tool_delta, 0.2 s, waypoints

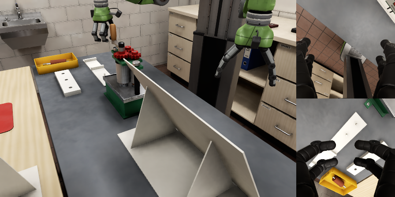R -198 305 1010, 1 100 0, -28 0 -96, 31, tips 19 -23 131, 18 23 130, -18 23 131, -18 -23 131. L 284 286 597, 0 100 0, -93 0 37, 126, tips 18 74 147, 18 -74 147, -18 -74 147, -18 74 147. Base. Camera 1345, 0 52 85, 100 1 0

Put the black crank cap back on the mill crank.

R489498500500499499499t500500500i500500500m500500500r500500500 L500500500
